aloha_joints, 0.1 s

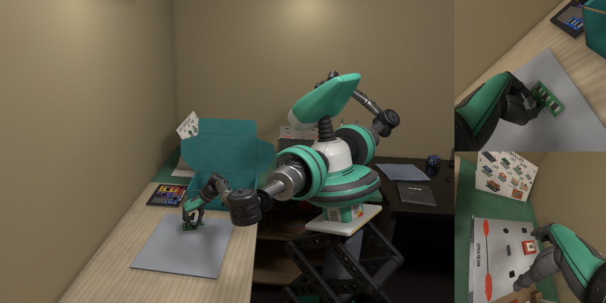R joints 60 100 1 120 103 -92 30, 401 -356 357, 0 0 -100, 100 0 0, 96, tips 15 -12 123, 21 106 124, 4 106 125, -13 107 122, -28 104 102. L joints 108 99 -108 134 42 -73 83, 432 403 33, -1 1 -100, -79 -62 0, 7, tips 15 -30 125, 16 -60 126, 7 -44 74, -10 -41 66, -22 -39 60. Torso joints 145. Base. Camera -586 1263 828, 65 -68 -34, -72 -70 1
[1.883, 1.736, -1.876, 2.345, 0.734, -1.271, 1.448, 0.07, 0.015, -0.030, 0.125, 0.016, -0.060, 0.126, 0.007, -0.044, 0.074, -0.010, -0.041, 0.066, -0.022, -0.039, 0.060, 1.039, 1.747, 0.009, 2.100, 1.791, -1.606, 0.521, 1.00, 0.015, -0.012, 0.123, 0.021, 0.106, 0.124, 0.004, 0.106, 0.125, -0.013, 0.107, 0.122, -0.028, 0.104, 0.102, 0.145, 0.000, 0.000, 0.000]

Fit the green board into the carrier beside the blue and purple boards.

[1.883, 1.737, -1.876, 2.345, 0.734, -1.271, 1.448, 0.00, 0.016, -0.042, 0.121, 0.018, -0.048, 0.122, 0.007, -0.044, 0.071, -0.010, -0.041, 0.063, -0.021, -0.039, 0.058, 1.040, 1.747, 0.009, 2.100, 1.791, -1.606, 0.521, 1.00, 0.015, -0.012, 0.123, 0.021, 0.106, 0.124, 0.004, 0.106, 0.125, -0.013, 0.107, 0.122, -0.028, 0.104, 0.102, 0.145, 0.000, 0.000, 0.000]
